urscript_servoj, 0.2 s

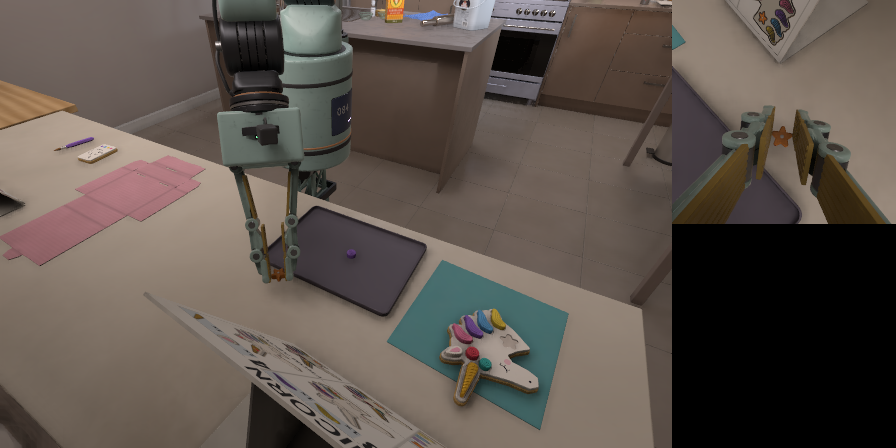R joints 65 46 131 -16 -27 2, 380 -643 69, 32 -39 -87, -77 -63 0, 23. Torso joints 224. Camera 677 -951 486, -40 67 -62, 86 51 0
servoj([1.1291, 0.8039, 2.2892, -0.2708, -0.4769, 0.0288])
rq_move(222)
set_torso([0.224])

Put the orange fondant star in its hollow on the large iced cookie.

servoj([1.0407, 0.7959, 2.2594, -0.2226, -0.4439, 0.0426])
rq_move(230)
